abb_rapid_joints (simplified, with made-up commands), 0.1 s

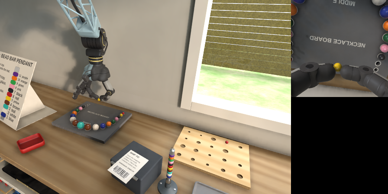R joints -11 58 11 74 -12 48 -75, 835 256 88, -1 1 -100, -19 98 1, 6, tips 0 -18 158, 30 111 167, 0 11 160, -30 111 167. Torso joints 633. Camera 277 -290 480, 79 42 -44, 48 -87 3
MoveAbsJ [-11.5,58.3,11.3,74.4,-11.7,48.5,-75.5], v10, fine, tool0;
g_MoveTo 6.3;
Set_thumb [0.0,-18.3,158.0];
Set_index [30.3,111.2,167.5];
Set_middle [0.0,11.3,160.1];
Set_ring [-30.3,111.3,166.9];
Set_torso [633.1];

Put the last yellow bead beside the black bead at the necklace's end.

MoveAbsJ [-15.2,61.2,11.3,69.0,-11.8,50.7,-72.9], v400, fine, tool0;
g_MoveTo 0.0;
Set_thumb [0.0,-16.9,157.1];
Set_index [30.3,110.9,167.7];
Set_middle [0.0,7.9,158.5];
Set_ring [-30.3,111.0,167.1];
